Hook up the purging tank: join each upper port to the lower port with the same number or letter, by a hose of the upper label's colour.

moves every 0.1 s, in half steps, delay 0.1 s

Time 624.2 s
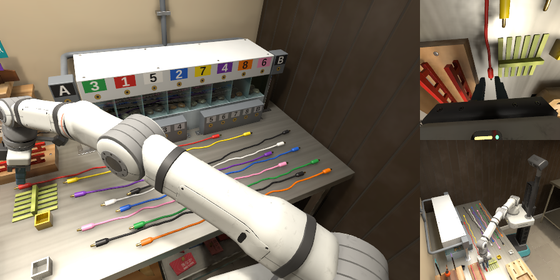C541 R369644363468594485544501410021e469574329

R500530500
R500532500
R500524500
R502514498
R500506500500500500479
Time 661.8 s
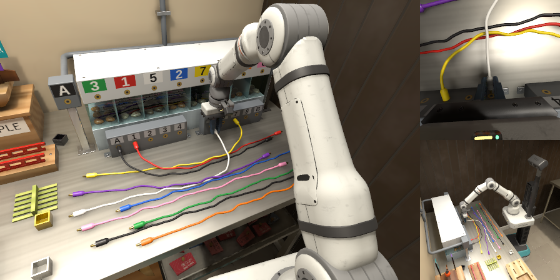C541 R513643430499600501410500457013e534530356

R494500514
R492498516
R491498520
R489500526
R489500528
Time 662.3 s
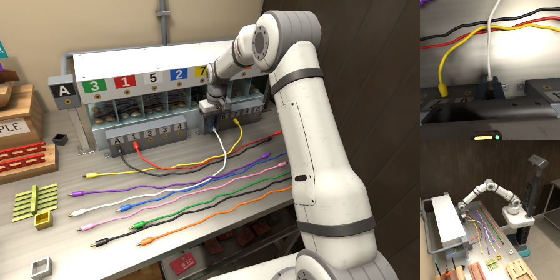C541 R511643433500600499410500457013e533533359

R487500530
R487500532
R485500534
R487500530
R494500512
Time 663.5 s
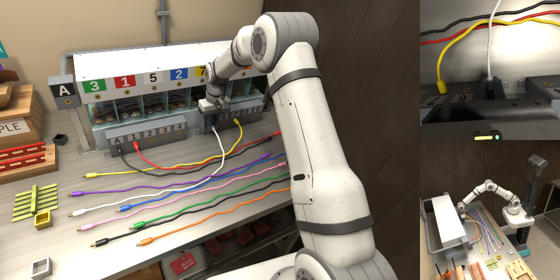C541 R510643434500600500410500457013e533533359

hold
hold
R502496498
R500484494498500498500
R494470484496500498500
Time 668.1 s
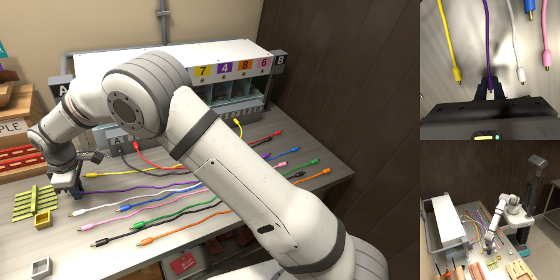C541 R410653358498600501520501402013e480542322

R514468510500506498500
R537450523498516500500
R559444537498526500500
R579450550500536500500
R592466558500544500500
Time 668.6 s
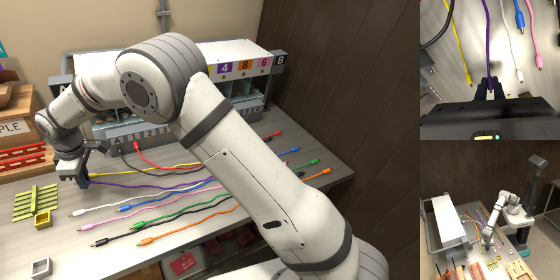C541 R417643363499600500509500400013e487534323

R598480560500548500500
R598488562500550500500
R594494560500552498500
R594498560500554498500
R594500560502554500500
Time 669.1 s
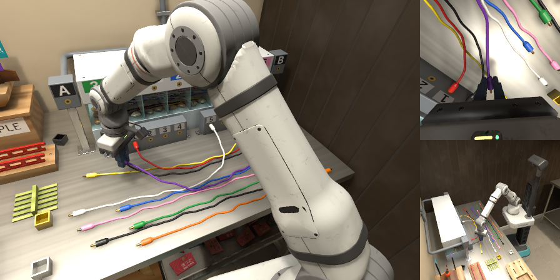C541 R440638378498600500469500405013e502525330

R594500560502552500500
R594500560500552500500
R594502564500550500500
R592506568500546500500
R586508570500540498500
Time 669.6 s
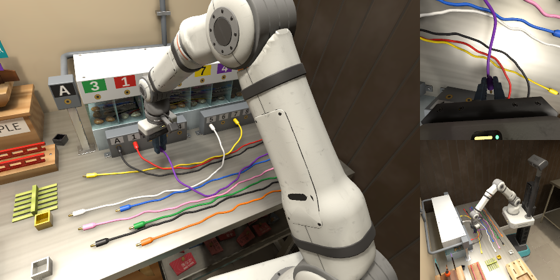C541 R466638395498600501427499432013e514522338

R568514568502532498500
R546518561502522500500
R519520546500512500500
R501516530
R496510514
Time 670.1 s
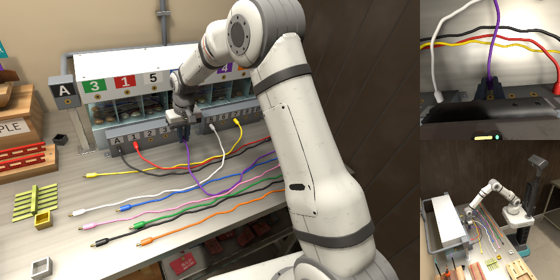C541 R484642414499600501410499457013e520527348

hold
hold
hold
hold
hold
R498498502
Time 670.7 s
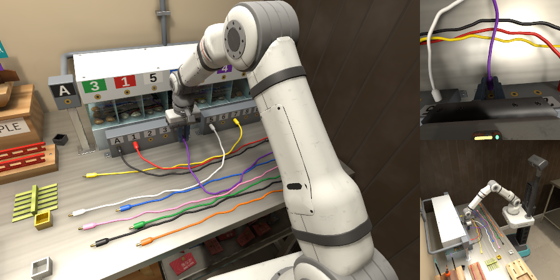C541 R483643416499600502410500457013e520528349

R496498506498502498500
R494500510
R494500514
R492500518
R491498522
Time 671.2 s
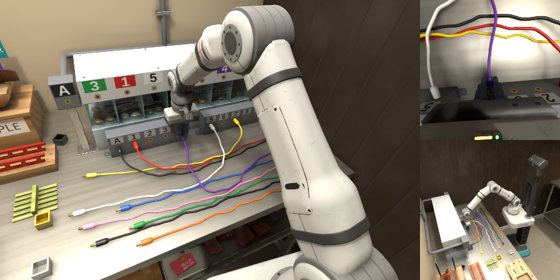C541 R482643418500600500409500458013e519530350

R489498524
R489500524
R489500526
R489500524
R489500526
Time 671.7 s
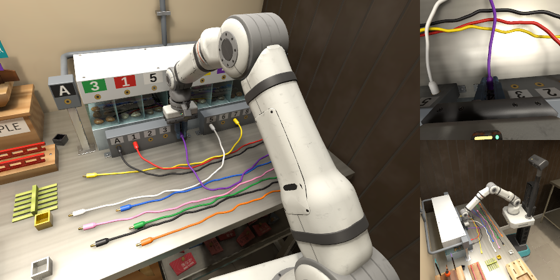C541 R481643420501600498409500458013e518534353

R489500524
R494500512
R500500500
R502500496
hold
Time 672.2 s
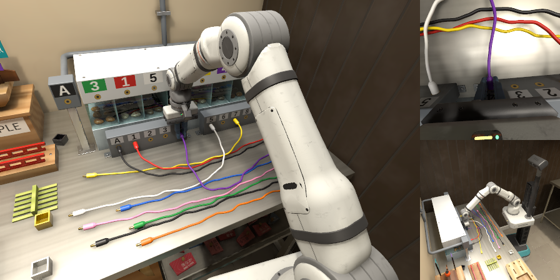C541 R481643420500600500409500458013e518533352

R502498496
hold
R502498496500500500510
R502498496500500500508
hold
hold
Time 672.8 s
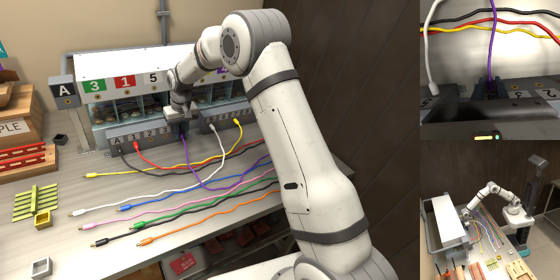C541 R481643420499600501409500458023e518532352

R500498498
R502484494498500500500
R500470484496498498500
R489464460498486498500
R476466433500470500500
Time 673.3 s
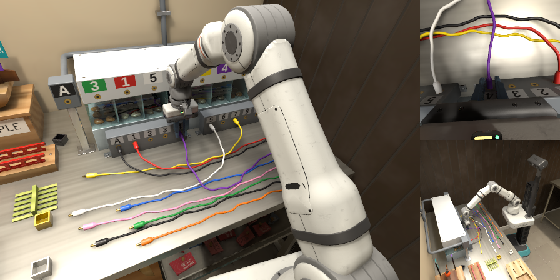C541 R481639417500600499410500456021e519530350

R466474415500458500500
R460486411500450500500
R458498413500444500500
R458502415500442500500
R460502417500440500500
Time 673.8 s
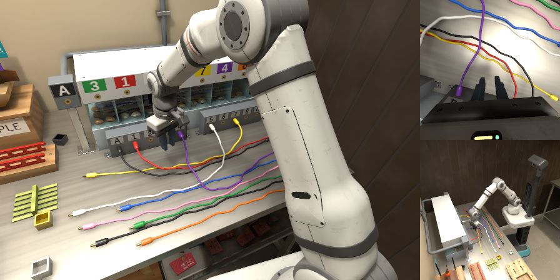C541 R471635395501600500438501422021e516520337

R460504419498440500500
R460506421498440502500
R460508421500440502500
R458508419500442502500
R456510417500444500500
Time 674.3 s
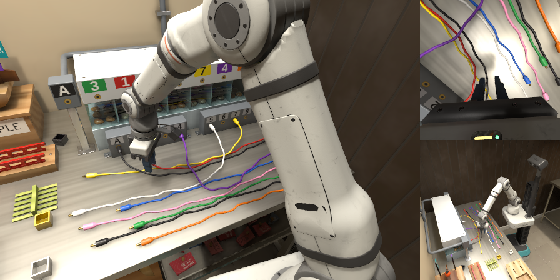C541 R461636375500600501484501401021e512516326

R456514417500446500500
R458516419498450500500
R464520429498460502500
R473524445500472502500
R483526466500484500500
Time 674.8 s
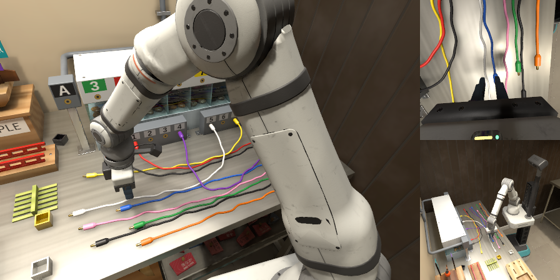C541 R449641351499600501534501406021e505515316

R492524484
R496514496
R500504498
hold
hold
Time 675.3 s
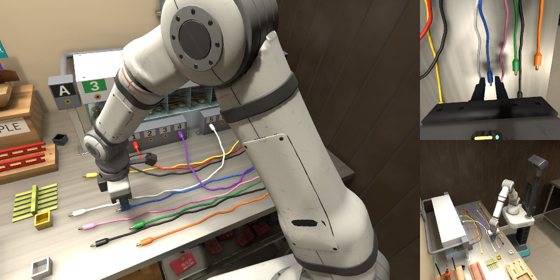C541 R448645348499600501538501408021e502517315

R500514502498498500500
R500528502
R500532500
R500528500
R500518500
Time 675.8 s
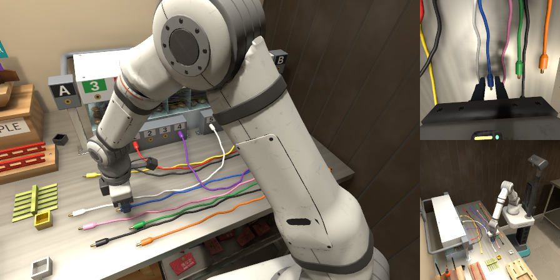C541 R448651348499600500539500408021e500519317

R500510500500500502479
hold
hold
hold
R500496500
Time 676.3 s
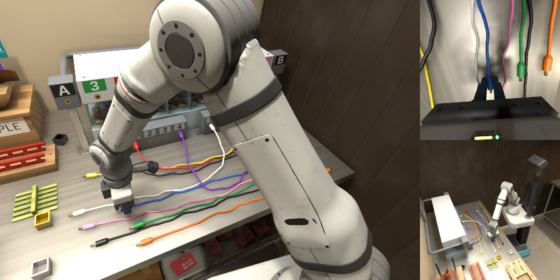C541 R448653348498600500539501408013e498521318

R500484504500502500500
R502468510502508498500
R507452524502524498500
R513446540500540500500
R517452558500552502500
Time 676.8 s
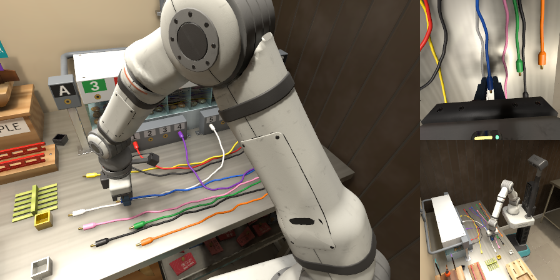C541 R448647350499600501531501405013e502518317

R522466569500560500500
R520478574500564500500
R522488571500566500500
R522494569500566500500
R520498572500566500500
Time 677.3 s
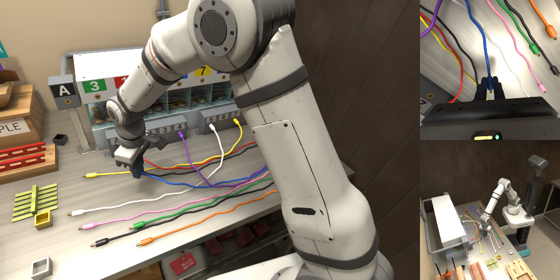C541 R454638370499600501469500405013e508517324

R520502574500566500500
R520504574502564500500
R516506576502562500500
R512508578500558500500
R506516572500548500500
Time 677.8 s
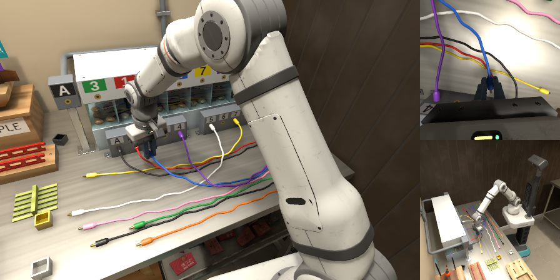C541 R459639391499600501421500439013e509522334

R502518562500534500500
R495516544502518500500
R493514528
R494508512
hold
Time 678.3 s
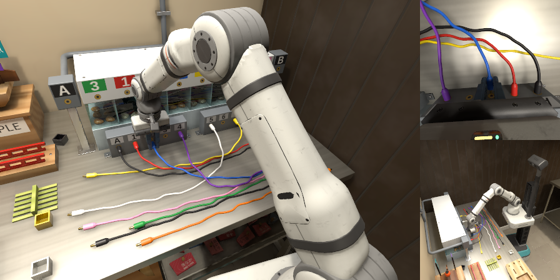C541 R458643404499600501410500457013e507531343

hold
hold
R498500504498500500500
R496500508496502498500
R494500512
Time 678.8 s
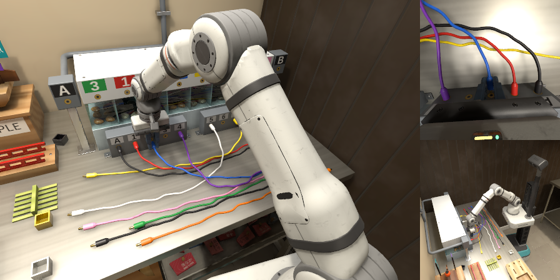C541 R458643404499600501410500457013e507531344

R494500512498500500500
R492500516
R491500520
R489500524
R489500526
